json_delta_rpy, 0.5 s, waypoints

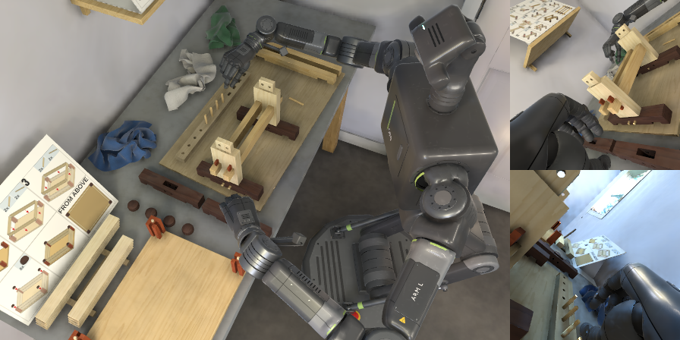R 513 -406 121, 46 37 -81, 47 67 57, 10, tips 15 29 125, 15 65 126, 6 43 74, -10 40 66, -21 40 59. L 472 130 191, 23 -38 -90, -18 89 -42, 26, tips 15 -27 125, 21 -68 126, 4 -67 125, -12 -68 121, -27 -70 109. Base. Camera 412 679 1223, 2 -55 -83, -100 2 -3

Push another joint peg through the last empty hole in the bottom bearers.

{"right": {"position": {"x": 44.7, "y": 17.7, "z": -4.2}, "rotation": {"roll": -20.9, "pitch": -12.7, "yaw": 26.1}, "thumb": {"thumb_x": -0.2, "thumb_y": 0.0, "thumb_z": 0.0}, "index": {"index_x": 0.0, "index_y": -0.1, "index_z": 0.0}, "middle": {"middle_x": -0.1, "middle_y": 0.1, "middle_z": 0.3}, "little": {"little_x": 0.3, "little_y": 0.0, "little_z": 0.1}}, "left": {"position": {"x": 0.4, "y": 0.0, "z": -0.2}, "rotation": {"roll": -0.1, "pitch": 0.0, "yaw": 0.0}, "thumb": {"thumb_x": -0.1, "thumb_y": -0.1, "thumb_z": 0.0}, "ring": {"ring_x": 0.0, "ring_y": 0.5, "ring_z": 0.0}, "little": {"little_x": -0.8, "little_y": 0.5, "little_z": 0.1}}, "base": {"forward": 0.0, "left": -0.1, "turn_left": 0.0}}
